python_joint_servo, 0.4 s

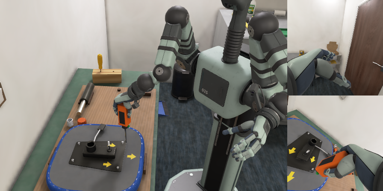R joints 152 -10 27 113 49 -26 62, 478 -172 265, 2 -1 -100, 49 -87 2, 36, tips 12 7 104, 18 56 106, 3 56 105, -11 56 103. L joints 170 -18 -66 144 -69 18 31, 434 311 469, 75 -47 -47, -61 -76 -23, 81, tips 13 10 103, 18 -89 104, 3 -89 105, -11 -90 102. Torso joints 761. Base. Camera 944 594 992, -49 -65 -58, -81 59 2
right.servo_j([2.657, -0.172, 0.474, 1.965, 0.851, -0.455, 1.082])
right.gripper.move(0.036)
right.move_thumb(0.012, 0.007, 0.104)
right.move_index(0.018, 0.056, 0.106)
right.move_middle(0.003, 0.056, 0.105)
right.move_ring(-0.011, 0.056, 0.103)
left.servo_j([2.967, -0.311, -1.154, 2.512, -1.204, 0.321, 0.536])
left.gripper.move(0.081)
left.move_thumb(0.013, 0.010, 0.103)
left.move_index(0.018, -0.089, 0.104)
left.move_middle(0.003, -0.089, 0.105)
left.move_ring(-0.011, -0.090, 0.102)
torso.move(0.761)
base.move(0.000, 0.000, 0.000)

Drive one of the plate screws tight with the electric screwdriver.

right.servo_j([2.654, -0.172, 0.466, 1.970, 0.852, -0.447, 1.078])
right.gripper.move(0.021)
right.move_thumb(0.012, 0.038, 0.098)
right.move_index(0.017, 0.036, 0.098)
right.move_middle(0.003, 0.044, 0.101)
right.move_ring(-0.011, 0.052, 0.101)
left.servo_j([2.967, -0.311, -1.155, 2.513, -1.204, 0.321, 0.535])
